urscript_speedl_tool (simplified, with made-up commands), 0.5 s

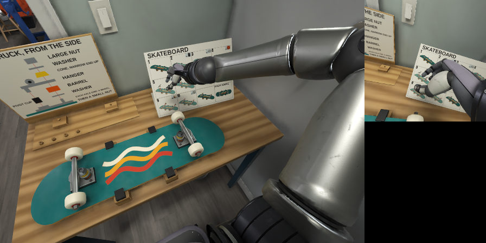R -51 384 474, -58 82 4, -9 -11 99, 15, tips 13 20 104, 13 58 106, 5 37 63, -8 34 55. Base. Head -25 52. Camera 637, 0 79 62, 100 0 0

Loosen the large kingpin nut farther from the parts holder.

speedl(in_tool([-0.020, -0.185, 0.045, 0.65, -0.55, -1.70]), a=5)
rq_move(207)
set_thumb([0.000, 0.000, 0.000])
set_index([0.000, 0.000, 0.000])
set_middle([0.000, 0.000, 0.000])
set_ring([0.000, 0.000, 0.000])
set_base([0.000, 0.000, 0.000])
set_head([0.00, 0.00])
